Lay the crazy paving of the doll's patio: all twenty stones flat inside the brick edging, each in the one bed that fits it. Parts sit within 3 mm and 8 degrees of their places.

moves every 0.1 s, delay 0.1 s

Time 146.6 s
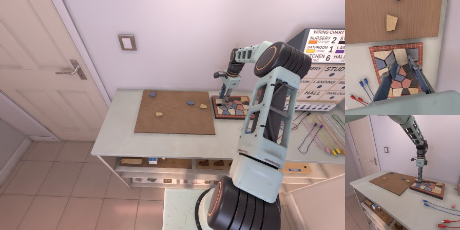C552 R583661409499600499484501599036e573555331

hold
R500500500
hold
hold
R500500500500499500500
hold
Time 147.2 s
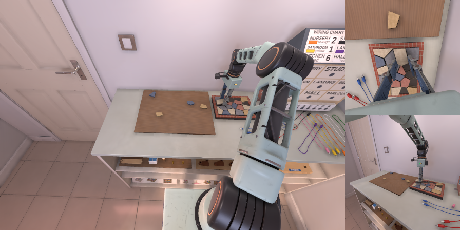C552 R584662409499600499481500598036e574555331

hold
R500502500
R501504499501499499500
R501505499
R500504499
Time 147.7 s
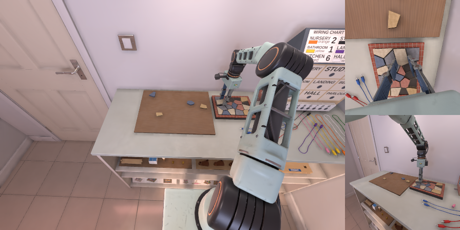C552 R584663409500600500480500598036e574555331

R500503500
hold
R500500500501499500500
hold
R500500500500500500500
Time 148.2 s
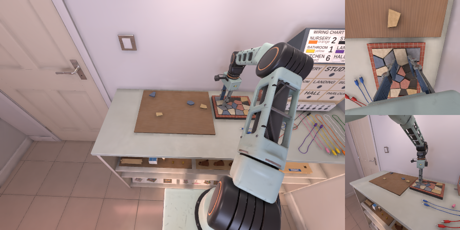C552 R584664409500600501479499598036e574555331

R500500500
hold
R500500500500500500510
R500500500500500500507
hold
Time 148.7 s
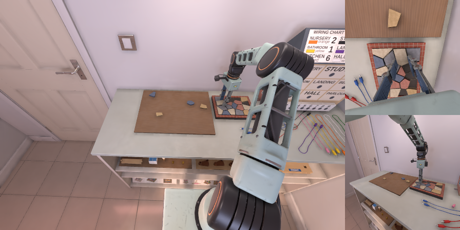C552 R584664409500600501479499598041e574555331

hold
R500499500
R499496500500502500500
R496492501500505500500
R488490504500512500500
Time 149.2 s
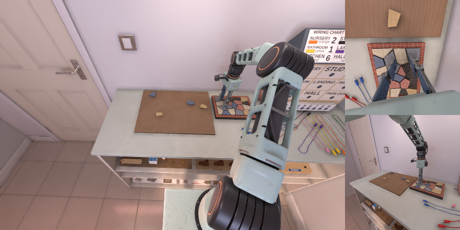C552 R584663409500600501480499598043e574554330

R479490506500521500508
R469493509500531499500
R462496511500540499500
R456498512500545499500
R456499512500547499500
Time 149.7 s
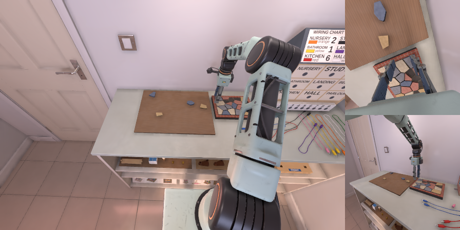C552 R569659413501600501534499594051e560551334

R454500513500548500500
R454501513500548500500
R454500513500548500500
R454500513500548500500
R455500513500548499500
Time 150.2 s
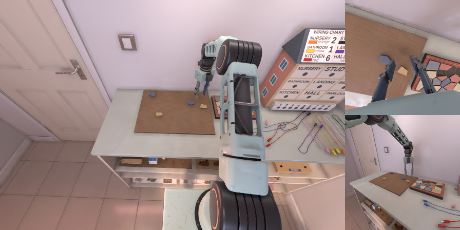C552 R544659420501600500594499533051e541556340

R455501513500548499500
R456501513500546500500
R460500511500542500500
R467500509500535500500
R475500507501526500500
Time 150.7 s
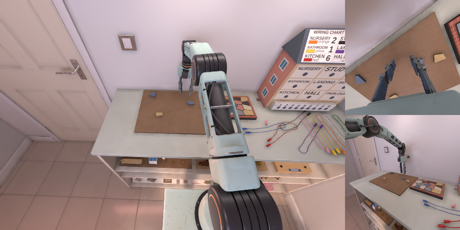C552 R522659426501600499590499457051e528566343

R485501505501517500500
R493500503500508500500
R498500501
hold
hold
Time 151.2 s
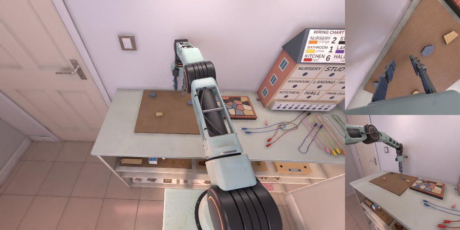C552 R515659429500600499575499434051e524573344

hold
B500503500
R500500500500501500500 B500509500
B500515500
B500520500
B500525500
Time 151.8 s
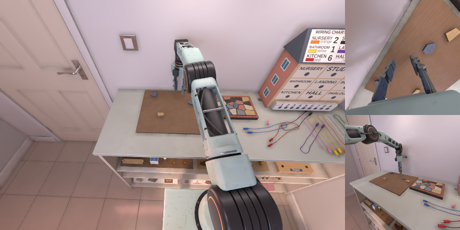C552 R515659429500600499575499433051e523573344

B500529500
B500533500
B500534500
B500536500
B500536500
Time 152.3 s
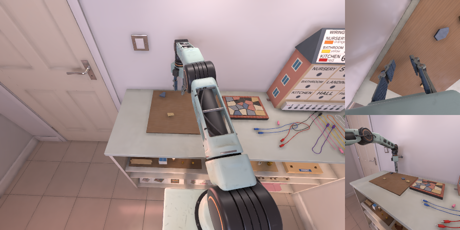C552 R515659429500600499575499433051e524573344

B500534500
B500532500
B500529500
B500526500
B500520500
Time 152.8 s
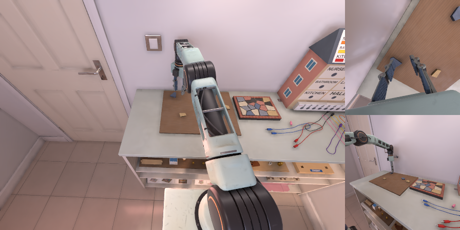C552 R515659429501600499575499433051e523573344

B501515500
B501509500
hold
hold
hold
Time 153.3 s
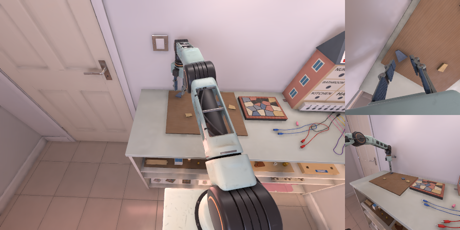C552 R515659428501600499575499433051e525573344

hold
R499501500
R500503500
R500505500501500500500
R500506500
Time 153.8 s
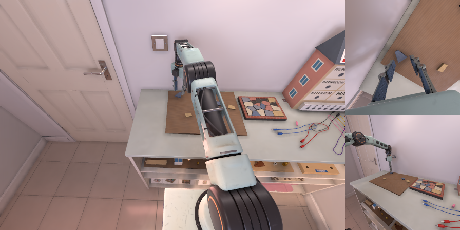C552 R515660429500600499575499433051e524573344

R500506500501500500500
R500507500501500500500
R500506500501500500500
R500503500
hold
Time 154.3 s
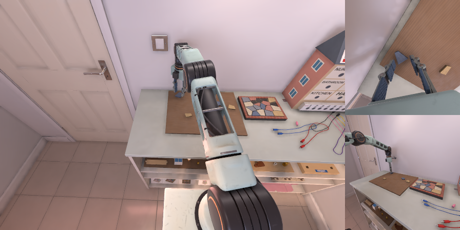C552 R515663429500600501575500433051e524572343

hold
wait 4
R500505500
R500509500
R499511500500499501500
R499510501
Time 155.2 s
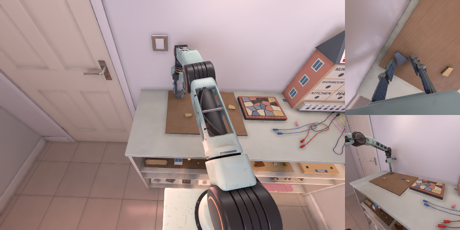C552 R514666428500600501575501434051e524574344

R500507501
R500504500
hold
R500500500
hold
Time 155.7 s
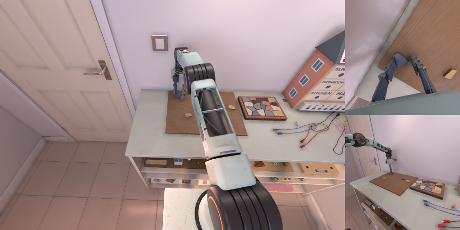C552 R514668429499600501575501434051e524575344

R500500500500500500483
hold
R500500500
hold
hold
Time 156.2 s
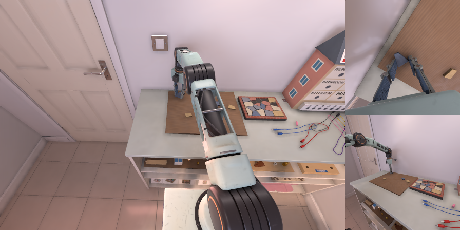C552 R514668429499600501575501434039e524575344

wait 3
R502492499500499500500
R506483498500496500500
R516478496500489500500
R527479492500481500500
R540484488500472500500
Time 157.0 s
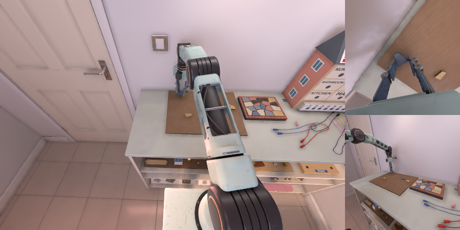C552 R521660427500600501585501447039e528565342

R552489485500464500500
R557496483499461501500
R559499483499459501500
R561500482500457500500
R561499482500457500500
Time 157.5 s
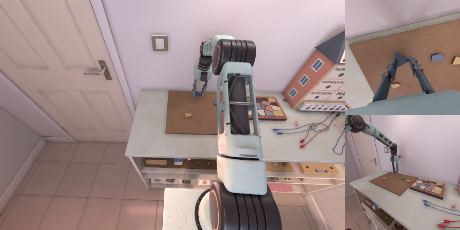C552 R551658418499600501598501517039e547552337

R561500481500457500500
R559500482500458500500
R557500483500459500500
R555499484500461500500
R545500487500468500500
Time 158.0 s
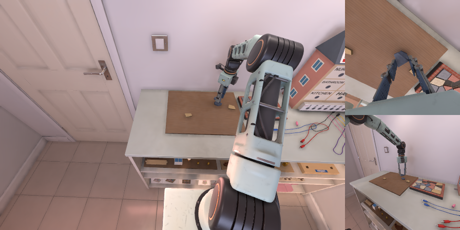C552 R581657409499600500563501577039e565550332

R534501490500476500500
R519501494500486500500
R509500498500493500500
hold
hold
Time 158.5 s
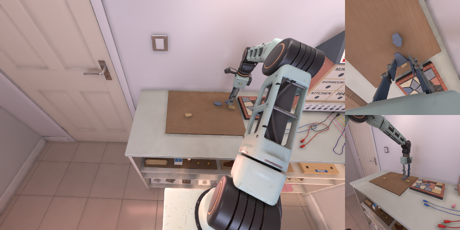C552 R594658405498600500536501593039e575551328

hold
hold
hold
R499500500
hold
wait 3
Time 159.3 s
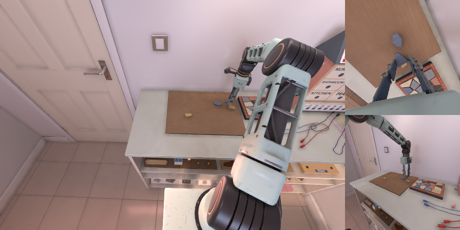C552 R593658405499600500536501593039e575551328

B500497500
B500492500
B500488500
B500484500
B500480500
B500476500
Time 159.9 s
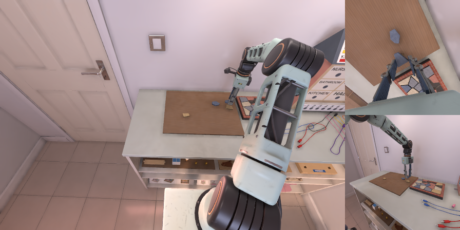C552 R594658405499600500536501593039e577551328

B500473500
B500471500
B500468500
B500466500
B500464500
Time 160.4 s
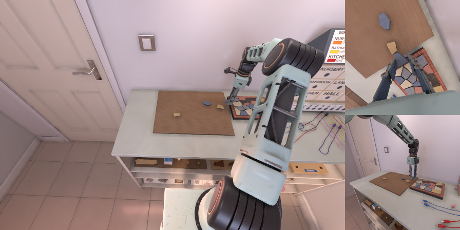C552 R593658405499600500536501593039e577551328

B500462500
B499462500
B499462500
B500462500
B500462500
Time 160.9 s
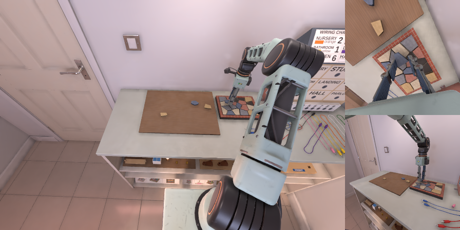C552 R594658405499600500536501593039e577551328

B500464500
B500466500
B500467500
B500469500
B500472500
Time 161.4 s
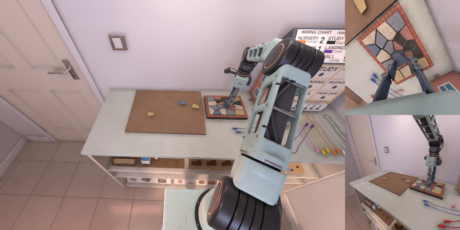C552 R593658405499600500536501593039e575551328

B500475501
B500479500
B500482500
B500486500
B500490500
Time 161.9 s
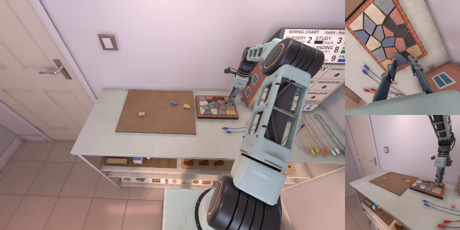C552 R593658405499600500536501593039e576551328

B500494500
hold
hold
R499500500
R499501500
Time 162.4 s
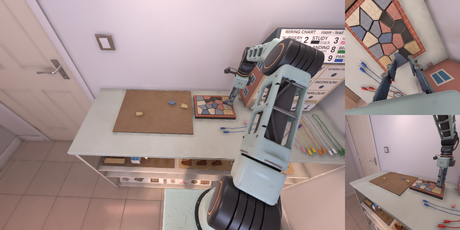C552 R593658405499600500536501593039e575551328

R499503502
R499504503
R499505506501500499500
R500506507
R501506508501499499500
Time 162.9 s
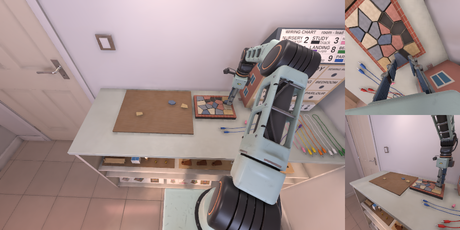C552 R593659407499600500536500593039e574553330

R503506507
R502503505500500499500
R501501503
hold
R500500500
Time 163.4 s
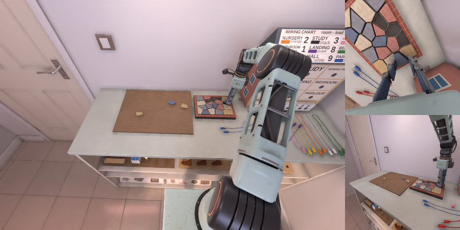C552 R594661410501600500535499594039e574556331

hold
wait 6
R501500500
hold
hold
hold
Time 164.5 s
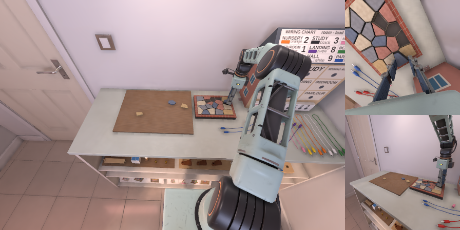C552 R594662410501600501535499594039e574556331

R501502500
R501504499
R501506499501501500500
R500505499
R500503500
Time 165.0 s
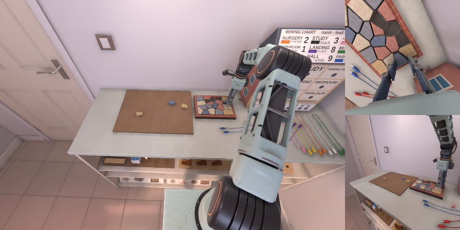C552 R594664409501600501536498593039e575557331

hold
R500501500
hold
hold
R500500500500500500510
R500500500500500500507
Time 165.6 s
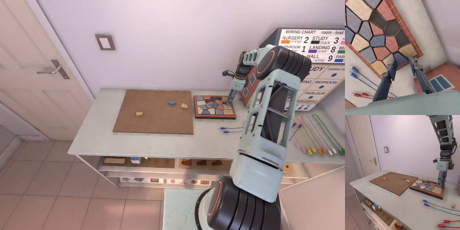C552 R594664409501600501536498593039e575557331

hold
hold
R499498500
R497494500
R490491499500499500500
R480490499500498500500
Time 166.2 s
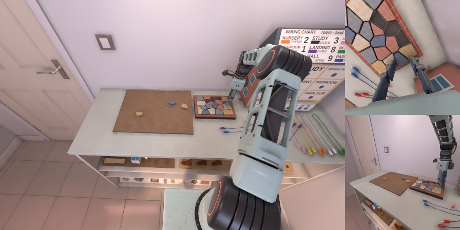C552 R594663409501600501536498593046e574556331

R468491499500498500500
R457493498499497500500
R449497497499496500500
R445499498500496500500
R445499498500497500500
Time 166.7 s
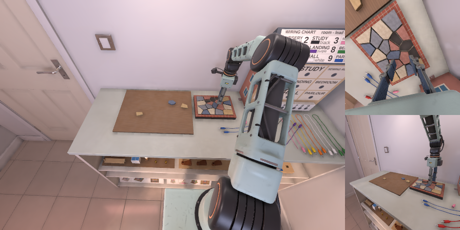C552 R572659409501600501530499595046e563547331

R443500497499497501500
R444501497499496501500
R444502497500496500500
R445504497500496500500
R447506498500496500500
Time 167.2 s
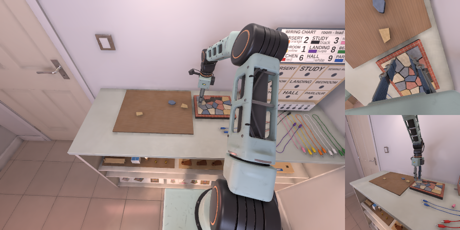C552 R541660407500600501524499597046e548544333

R455508498500497500500
R463508498500498501500
R476506499500498501500
R487504500
R494502500
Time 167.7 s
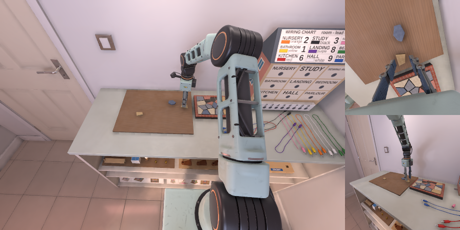C552 R521663406500600501519499598046e540546335

hold
hold
hold
hold
hold
R500504500
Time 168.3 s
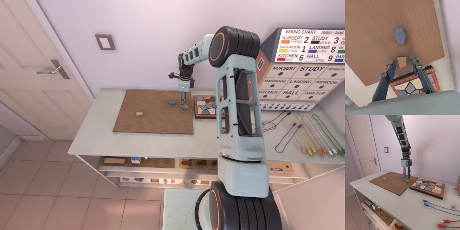C552 R520664406500600501519499598046e540546335

R500508500
R499510500
R499509500
R500506499
R501503500
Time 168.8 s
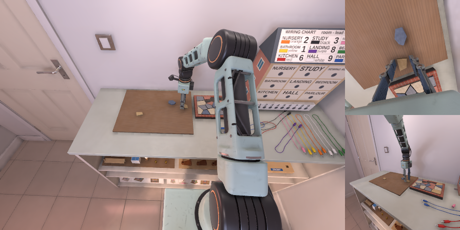C552 R520668406500600501519499598046e540548336

hold
hold
R500500500500501500481
hold
hold
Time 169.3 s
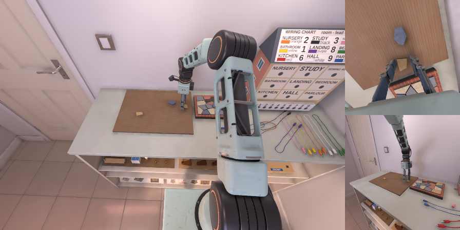C552 R520668406500600501520499598045e540549336

hold
hold
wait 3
R501491500500501500500
R503483501500505500500
R509478502500513500500
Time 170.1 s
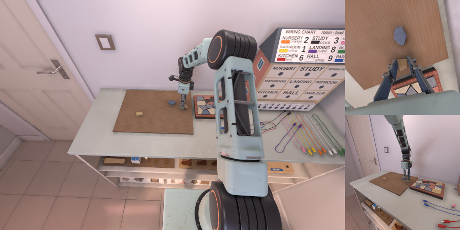C552 R520666406500600501521499598033e540546335

R517480503499522499500
R525485505499532499500
R530491506500540500500
R534495507500546500500
R535499507500548499500
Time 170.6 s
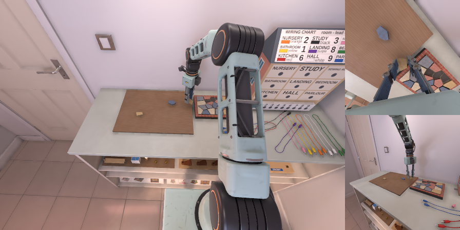C552 R531658408500600501564499577033e541543333

R536501508500549499500
R536500508500549499500
R537500508500550499500
R536501508500549499500
R535500508500549499500
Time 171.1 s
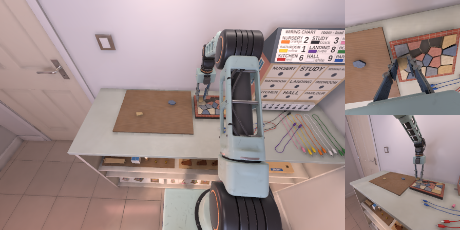C552 R552657413501600499599499487033e544548336

R536500507500549499500
R537501507501549499500
R536503507501548499500
R534505508500547499500
R533507507500545499500
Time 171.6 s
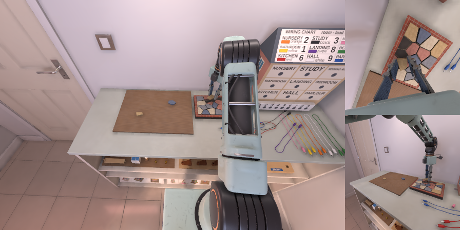C552 R570658416501600499557499418033e547555339

R526508506501536500500
R520506504501527500500
R512504502500517499500
R506503501500508499500
hold
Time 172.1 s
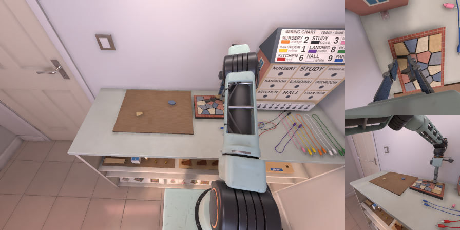C552 R583661419500600499499499400033e553565341

hold
R500500500500500500500
hold
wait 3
R500502500500501501500
R500504500501501501500
